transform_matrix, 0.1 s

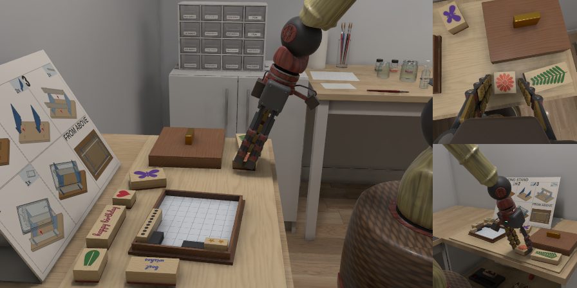R 408 -142 843, 35 -3 -94, -9 -100 0, 64. Camera 388 786 1216, 9 -93 -36, -99 -11 1
matrix: 0.933 -0.088 0.350 0.408 -0.083 -0.996 -0.029 -0.142 0.351 -0.002 -0.936 0.843; gripper: 0.064

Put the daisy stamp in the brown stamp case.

matrix: 0.932 -0.089 0.352 0.408 -0.084 -0.996 -0.031 -0.142 0.353 -0.001 -0.936 0.843; gripper: 0.048
